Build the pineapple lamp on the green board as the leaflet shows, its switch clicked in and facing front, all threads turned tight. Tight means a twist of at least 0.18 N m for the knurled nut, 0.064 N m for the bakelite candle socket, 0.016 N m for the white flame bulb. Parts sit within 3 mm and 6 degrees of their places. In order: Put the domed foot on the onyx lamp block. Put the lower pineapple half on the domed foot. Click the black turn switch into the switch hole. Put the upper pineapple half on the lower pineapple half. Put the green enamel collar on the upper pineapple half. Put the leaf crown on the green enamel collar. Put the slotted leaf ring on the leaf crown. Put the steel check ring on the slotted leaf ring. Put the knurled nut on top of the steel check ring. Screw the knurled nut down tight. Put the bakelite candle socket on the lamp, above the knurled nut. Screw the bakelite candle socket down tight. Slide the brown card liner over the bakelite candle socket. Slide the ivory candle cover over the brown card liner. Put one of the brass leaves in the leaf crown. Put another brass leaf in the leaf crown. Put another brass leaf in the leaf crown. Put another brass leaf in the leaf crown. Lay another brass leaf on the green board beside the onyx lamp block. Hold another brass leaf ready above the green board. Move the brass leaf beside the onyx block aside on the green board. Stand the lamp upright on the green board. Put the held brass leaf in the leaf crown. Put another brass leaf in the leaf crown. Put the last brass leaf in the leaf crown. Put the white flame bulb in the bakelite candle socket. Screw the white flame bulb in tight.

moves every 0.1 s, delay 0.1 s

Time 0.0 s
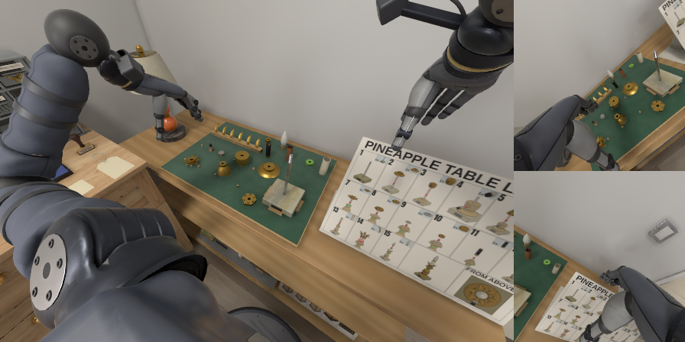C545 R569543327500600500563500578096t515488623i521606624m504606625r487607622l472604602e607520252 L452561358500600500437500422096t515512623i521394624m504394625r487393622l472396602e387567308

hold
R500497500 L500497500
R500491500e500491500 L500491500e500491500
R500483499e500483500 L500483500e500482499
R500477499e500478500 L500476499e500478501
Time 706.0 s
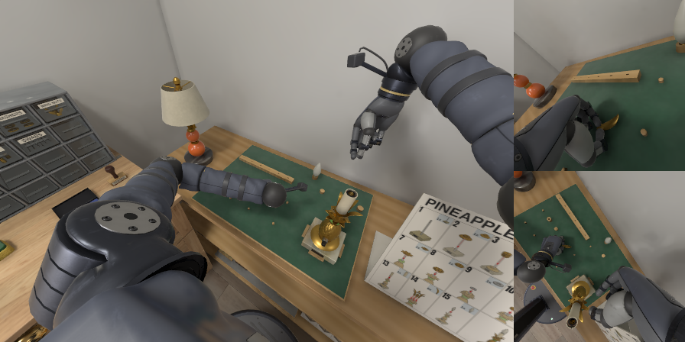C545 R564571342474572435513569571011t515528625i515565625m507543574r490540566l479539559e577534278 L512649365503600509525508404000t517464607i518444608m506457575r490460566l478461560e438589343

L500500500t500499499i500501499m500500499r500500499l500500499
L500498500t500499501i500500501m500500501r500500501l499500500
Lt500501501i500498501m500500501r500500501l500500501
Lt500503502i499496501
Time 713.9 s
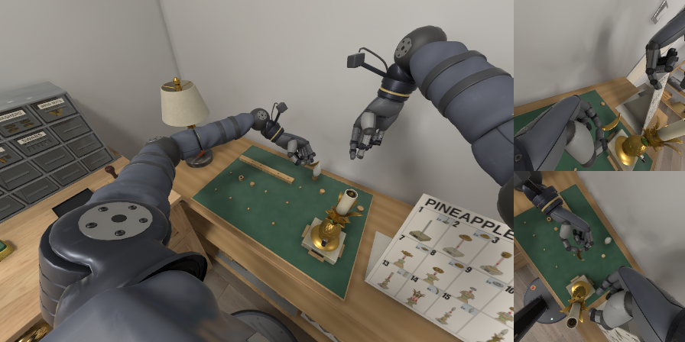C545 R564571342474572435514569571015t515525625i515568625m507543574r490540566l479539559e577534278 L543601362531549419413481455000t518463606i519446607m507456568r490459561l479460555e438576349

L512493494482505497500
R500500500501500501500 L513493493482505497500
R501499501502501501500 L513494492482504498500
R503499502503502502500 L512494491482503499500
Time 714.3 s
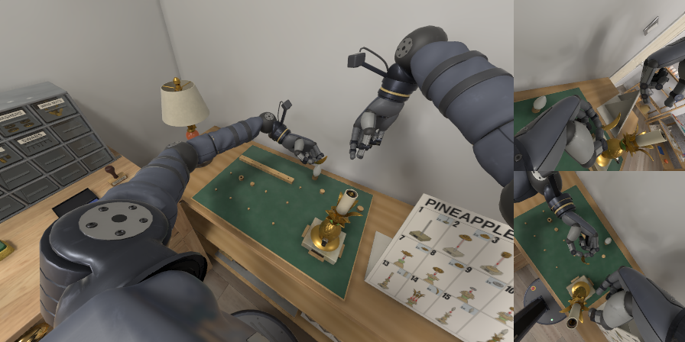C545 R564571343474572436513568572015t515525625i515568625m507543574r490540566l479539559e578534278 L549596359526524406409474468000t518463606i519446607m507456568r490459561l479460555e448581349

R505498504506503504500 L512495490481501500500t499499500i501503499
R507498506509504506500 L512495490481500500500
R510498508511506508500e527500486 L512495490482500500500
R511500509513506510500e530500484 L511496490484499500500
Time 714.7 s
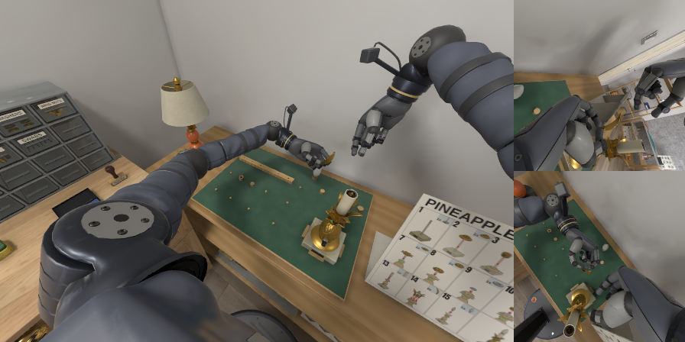C545 R566570345467576443513563577015t515525625i515568625m507543574r490540566l479539559e584535275 L553594355524500403408468477000t517463606i519447608m507456568r490459561l479460555e455586348

R510501510513506511500e530506483 L509497491487499501500e504514493
R509502510513506512500 L507497492489499501500e504515492
R507503509513505512500 L504499495492499501500e502512493
R506505508512504511500 L503500497496499500500e501509495
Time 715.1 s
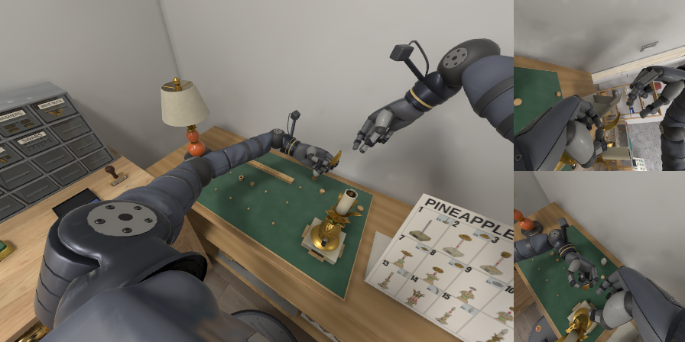C545 R570571351449578464511547587015t515525625i515568625m507543574r490540566l479539559e596537269 L557591352526479406409462483000t517463606i520447608m507456568r490459561l479460555e457591346

R504506506509504509500
R501507504507503507500 L500499499499500500500
R497507502505502505500 L499499500
R496506501
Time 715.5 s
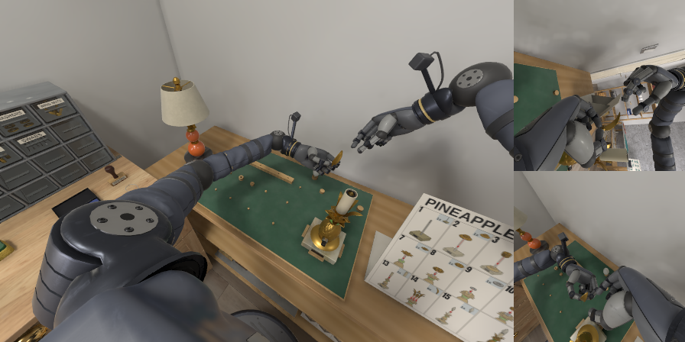C545 R570573353438575477510537592015t515525625i515568625m507543574r490540566l479539559e604544264 L558591351527476407409462484000t517463606i520447608m507456568r490459561l479460555e458594344

R497504500501500501500
hold
hold
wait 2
R499499501499500499500 L500500500502500500500
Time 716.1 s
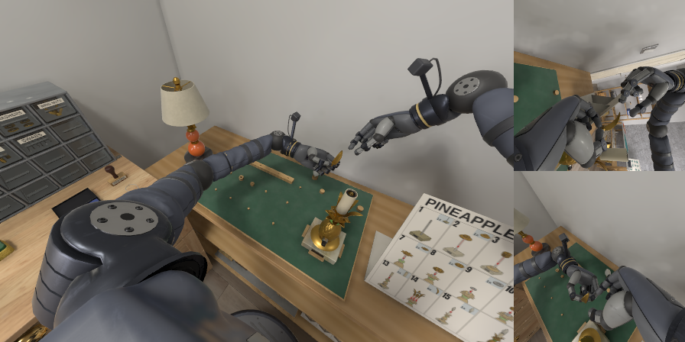C545 R569575354436574478509536593015t515525625i515568625m507543574r490540566l479539559e605546263 L558591351527476407409462484000t517463606i520447608m507456568r490459561l479460555e458594344

R497499502497500497500 L500499500503500500500
R495498504494499495500 L500499500505501500500
R494498505493499494500 L500500500507502500500t501498499
R494498505493499494500 L500500500507502501500
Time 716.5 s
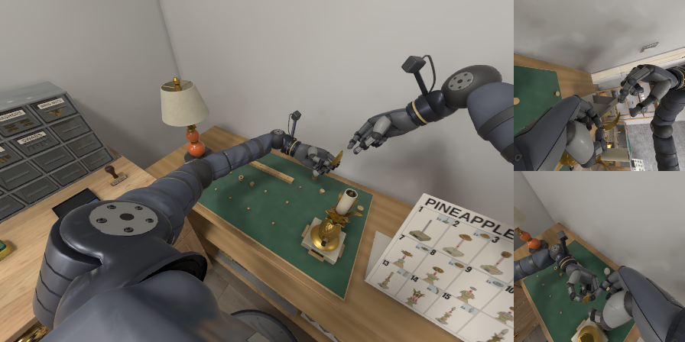C545 R568574354440575474510539591015t515525625i515568625m507543574r490540566l479539559e601544266 L558591351526480406409463483000t517463606i520447608m507456568r490459561l479460555e458593345

R495498505493499494500 L500499499507501501500
R496499503495499496500 L500499499506501500500
R497499501497499497500 L500499500504501500500
hold
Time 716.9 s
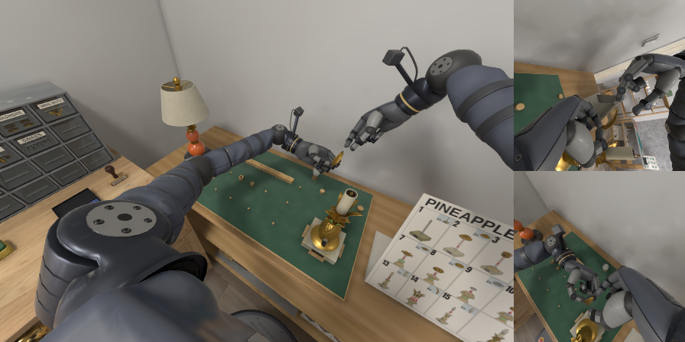C545 R567574356446577466512547587015t515525625i515568625m507543574r490540566l479539559e592540272 L558591351524490403409464481000t518463606i520447608m507456568r490459561l479460555e458591346

hold
hold
R500500500
hold
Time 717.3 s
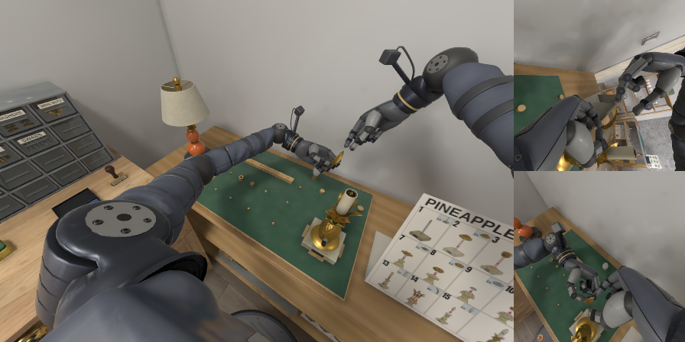C545 R566574356447577465513548587015t515525625i515568625m507543574r490540566l479539559e591540273 L558591351524491403409464481000t518463606i520447608m507456568r490459561l479460555e459590346

hold
R500501501499501501500t500504499i500498499
R499503502497501501500m500500499r500500499l500500499
R499505503496502502500t500503500i500499500m499500500r501500500l501500500
R498506504495502502500t500502500m500500499r500500499l500500499
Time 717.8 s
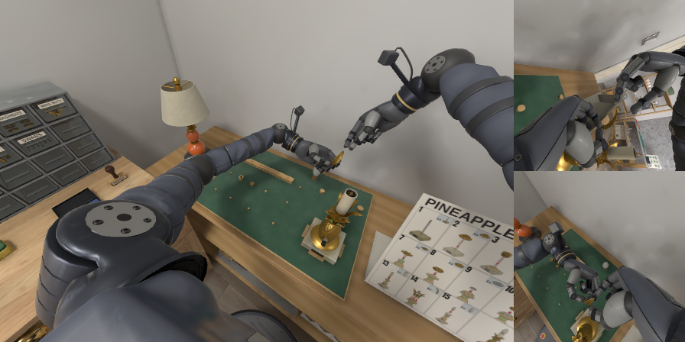C545 R566574357446576463513551585011t515528624i516566625m507543574r490540566l478539559e588540274 L558591351524491403409464481000t518463606i520447608m507456568r490459561l479460555e459590346

R497508502495502502500t500501500m500500498r500500499
R495509500496502501500i500499500r500500498l500500499
R494511496498501501500i500498500m500500501r500500501l501500501
R492511494t500501500i500499500r500500501 L501500499
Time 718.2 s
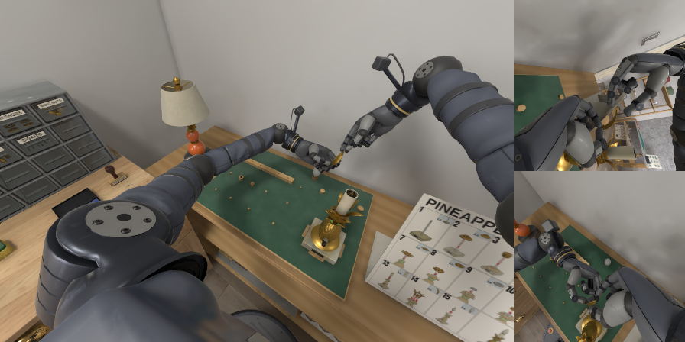C546 R565578357443572460514556581010t515530624i516566625m506543572r490540564l478539558e583541277 L558591351524491403409464481000t518463606i520447608m507456568r490459561l479460555e459590346

R494509494m499500500r499500500l501500500
R495506496m500500501r500500501l500500501
Ri500499500m500500499r500500499l500500499
Rt500501500m500500501r500500501l500500501
